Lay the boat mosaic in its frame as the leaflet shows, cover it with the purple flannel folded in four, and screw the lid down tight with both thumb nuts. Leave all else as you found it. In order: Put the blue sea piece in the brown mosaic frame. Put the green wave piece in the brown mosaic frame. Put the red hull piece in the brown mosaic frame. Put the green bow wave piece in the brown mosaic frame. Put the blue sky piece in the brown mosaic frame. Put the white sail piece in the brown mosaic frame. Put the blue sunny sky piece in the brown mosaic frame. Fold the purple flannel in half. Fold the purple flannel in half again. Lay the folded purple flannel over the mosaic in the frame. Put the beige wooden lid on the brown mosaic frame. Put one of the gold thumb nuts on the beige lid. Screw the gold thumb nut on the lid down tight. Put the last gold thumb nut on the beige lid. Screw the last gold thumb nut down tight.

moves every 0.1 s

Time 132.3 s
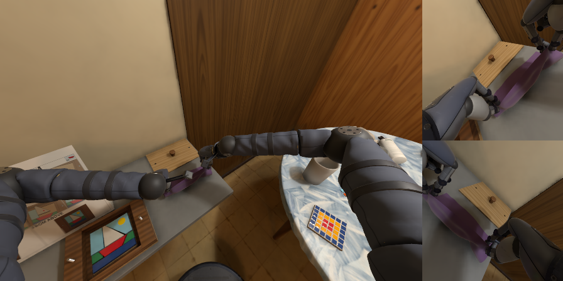C542 R494636354500600500428500570000t514534625i525548625m506548626r490543556l478542551e584562312 L454636326500600500535500406000t514463625i523452625m506451626r490457556l478458551e385572290

R511518484 L511517484
R511516485 L511516486
R510514487 L509514487e510509506
R509512489 L508512488e509508505
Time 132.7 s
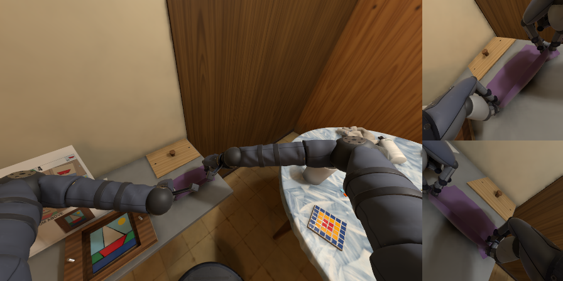C542 R499644347500600500428500570000t514534625i525548625m506548626r490543556l478542551e589567310 L459645319500600500535500406000t514463625i523452625m506451626r490457556l478458551e389578292

R507510489 L507509490
R506507492 L506507491
R504505494 L504505494
R502503496 L502504496
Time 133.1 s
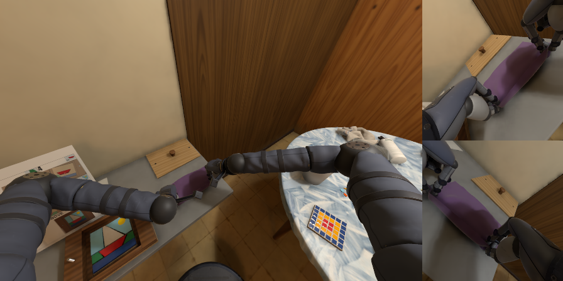C542 R502648343500600500428500570000t514534625i525548625m506548626r490543556l478542551e592570308 L462648315500600500535500406000t514463625i523452625m506451626r490457556l478458551e392581293

R501502498
hold
hold
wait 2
Rt502517495i497494498m500493496r500500501 Lt502484494i498506497m499506496r500501501
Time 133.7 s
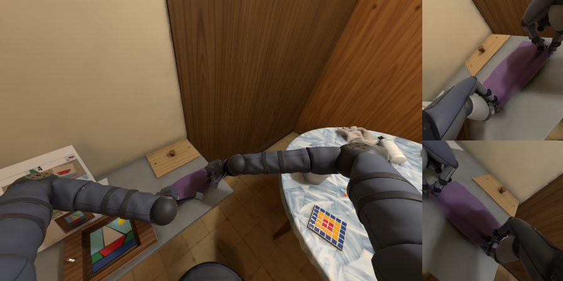C542 R502648343500600500428500570000t514534625i525548625m506548626r490543556l478542551e592570308 L462648315500600500535500406000t514463625i523452625m506451626r490457556l478458551e392582293

Rt501509497i499503500m501502498r500498503l501498502 Lt501493497i500497500m500497498r500501502l500500502
Rt501499499i499512501m500512499r500497506l500499504 Lt501504499i501488501m500488500r500501505l501503505
Rt501495499i500514501m500514499r500498508l500498505 Lt501508499i500486501m501486500r500502506l501503507
Rt500493500i500515499m499514500 Lt500511500i500485500m500487500r500501504
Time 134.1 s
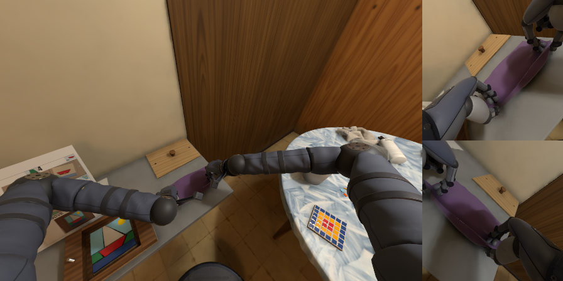C542 R502648343500600500428500570012t515532624i524559626m506560625r490540563l478540556e592570308 L462648315500600500535500406012t515467624i524440626m506439625r490459562l479461557e392582293

Ri500508499m500507500r500500504l500500502 Lt500506500i500493499m500494500l500500504
Rt500498500m500502500r500500502l501500502 Lr500500502l500500502
Li500501500
R501500499 L501500499r500500502
R502500497l500500502 L503500497r500500502
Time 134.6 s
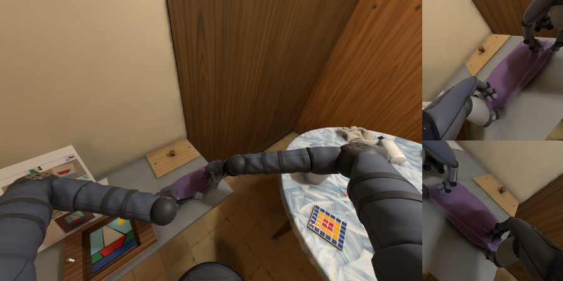C542 R502648343500600500428500570020t515529624i524564625m506564625r490540566l479539558e593570307 L462648314500600500535500406020t515471624i524436625m506435625r490459564l478461559e392582293

R504500495 L504500494
R506499492 L506500492r500501501
R506497491 L506497491
R505493492 L505492492
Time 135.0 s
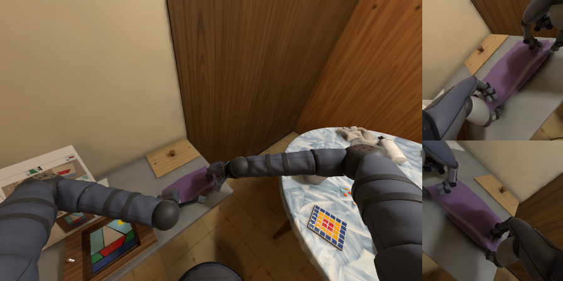C542 R504648340500600500428500570020t515529624i524564625m506564625r490540566l478539560e595570306 L464648311500600500535500406020t515471624i524436625m506435625r490460566l479461559e394584293

R503486495 L504486495
R501479498e502483502 L502479498
R501478499 L500478500
R501482500 L499482500e500490504
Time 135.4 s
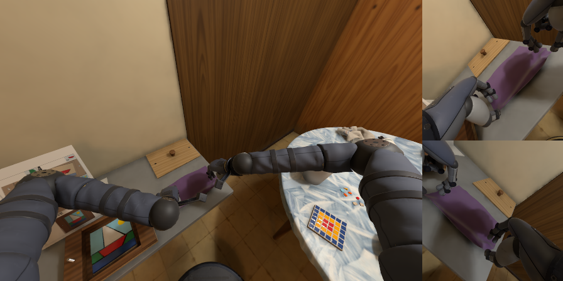C542 R505640338500600500428500570020t515529624i524564625m506564625r490540566l478539560e598564306 L465640310500600500535500406020t515471624i524436625m506435625r490460566l479461559e395582295

R500489500 L500489500e500492504
R500495500
L500499500
hold
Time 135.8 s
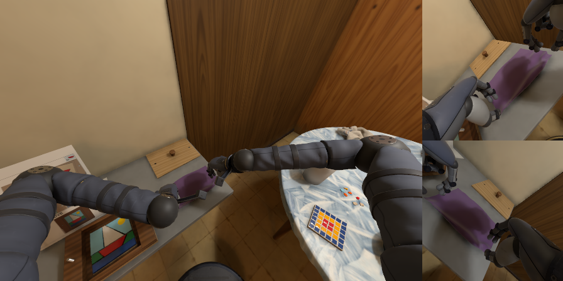C542 R505637338500600500428500570020t515529624i524564625m506564625r490540566l478539560e598562306 L465637310500600500535500406020t515471624i524436625m506435625r490460566l479461559e394579296

hold
R499494500
R501486500
R507476500
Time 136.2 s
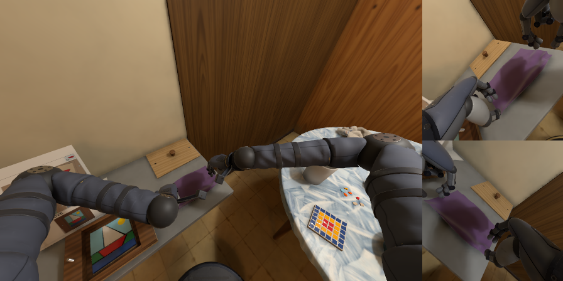C542 R506632338500600500428500570020t515529624i524564625m506564625r490540566l478539560e598561306 L465637310500600500535500406020t515471624i524436625m506435625r490460566l479461559e394579296

R515469500
R527466500
R537466500
R541468500e531476472
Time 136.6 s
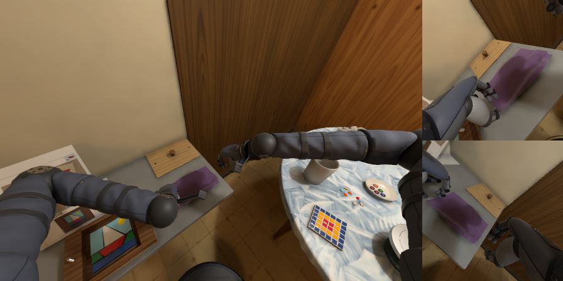C542 R519618338499600500428499570020t515529624i524564625m506564625r490540566l478539560e609551298 L465637310500600500535500406020t515471624i524436625m506435625r490460566l479461559e394579296

R539472500
R529480500
R518487500
R509494500
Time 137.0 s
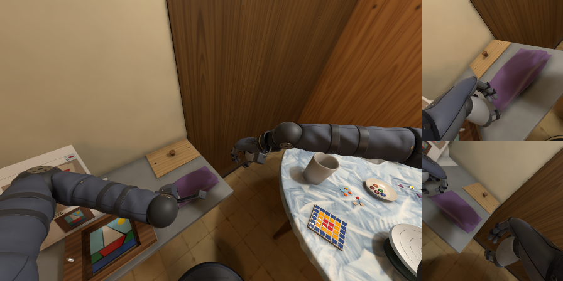C542 R530609338499600500428499570020t515529624i524564625m506564625r490540566l478539560e619546288 L465637310500600500535500406020t515471624i524436625m506435625r490460566l479461559e394579296

hold
R500500500500500499500
hold
hold
